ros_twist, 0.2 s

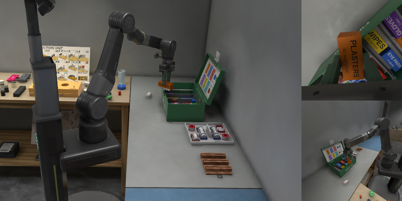R 569 179 982, 0 0 -100, 87 49 0, 39. Base. Camera -279 -1318 1642, 41 81 -42, 90 -43 4

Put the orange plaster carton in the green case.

twist: {linear: {x: 0.209, y: 0.063, z: 0.017}, angular: {x: -0.03, y: 0.03, z: 0.72}}
gripper: {position: 0.035}
cmd_vel: {linear: {x: 0.000, y: 0.000}, angular: {z: 0.00}}
